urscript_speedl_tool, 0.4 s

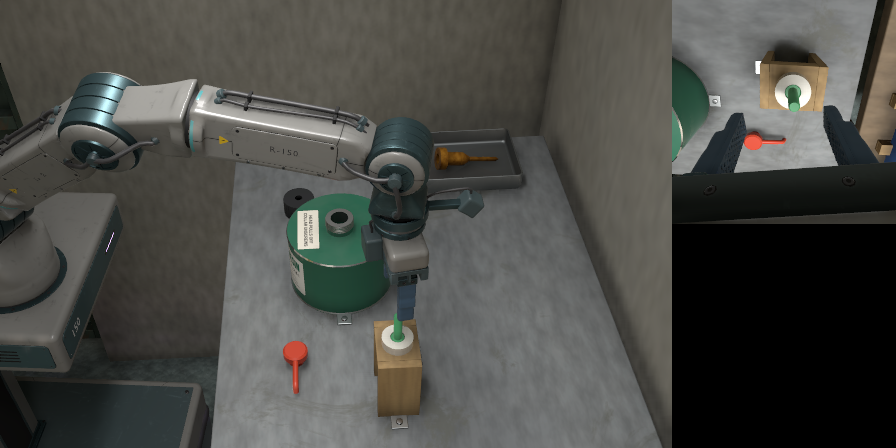R 55 780 712, 1 100 1, 18 1 -98, 66. Camera 993, -2 68 73, 100 3 0

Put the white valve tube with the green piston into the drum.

speedl(in_tool([-0.003, 0.018, 0.040, -0.01, -0.02, 0.00]), a=5)
rq_move(101)
